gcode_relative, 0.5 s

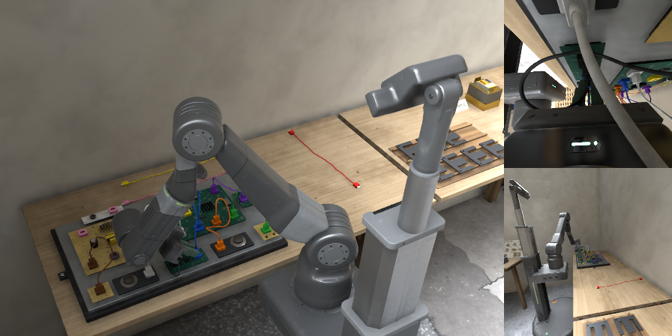R 315 245 64, 3 -71 -71, 100 3 2, 9. Base. Camera -741 671 1206, 69 -39 -61, -48 -88 2

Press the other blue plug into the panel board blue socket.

G91 G1 X0.0 Y0.0 Z0.0 A0.0 B0.0 C0.0 S0.0
